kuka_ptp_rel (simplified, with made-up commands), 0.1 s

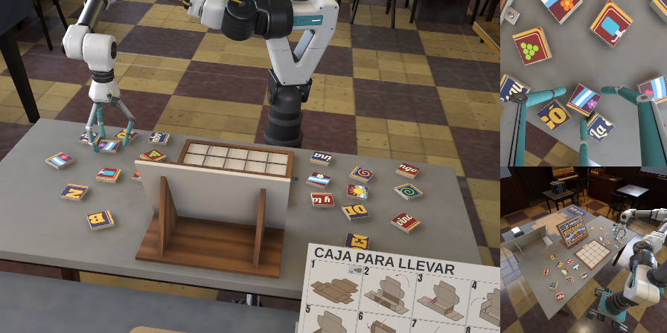R joints 67 125 -82 105 -78 70 -96, 206 -633 21, 0 0 -100, -27 -96 0, 83, tips 0 -48 200, 41 24 200, -42 24 200. Torso joints 283. Base. Camera 1759 -685 936, -80 26 -54, 27 96 6

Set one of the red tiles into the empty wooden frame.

PTP_REL {A1 0.01, A2 -0.03, A3 -0.39, A4 -0.02, A5 -0.08, A6 -0.37, A7 -0.06}
GRIP(82.4)
